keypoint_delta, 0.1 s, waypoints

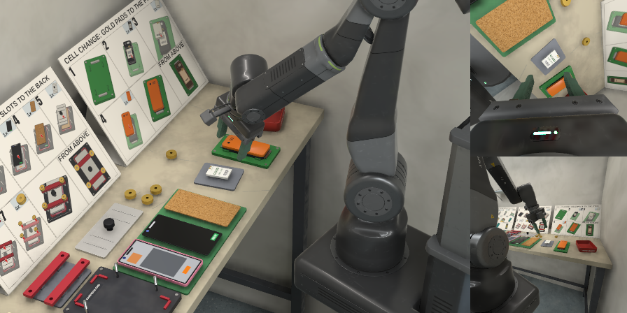R -37 1020 1403, -19 94 30, -61 -35 71, 62. Camera 1144, -2 60 80, 100 3 0

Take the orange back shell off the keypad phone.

R501503534489500480522506504
